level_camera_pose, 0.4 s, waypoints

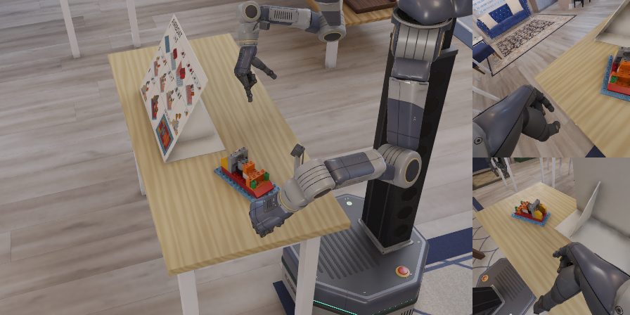R 58 999 1486, 54 82 -18, -69 31 -65, 70, tips 15 -12 123, 15 102 125, 6 43 74, -10 40 66, -22 39 59. L 59 999 905, 13 96 26, 99 -14 -1, 11, tips 15 -28 124, 15 -65 125, 7 -43 74, -10 -40 66, -22 -39 60. Base. Camera 1111, -1 66 75, 100 2 0
R514750622554582482431531435070t500500500i500500500m500500500r500500500l500500500 L515750476513596526599486499011t500500500i500500500m500500500r500500500l500500500 B500500500

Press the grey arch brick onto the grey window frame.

done
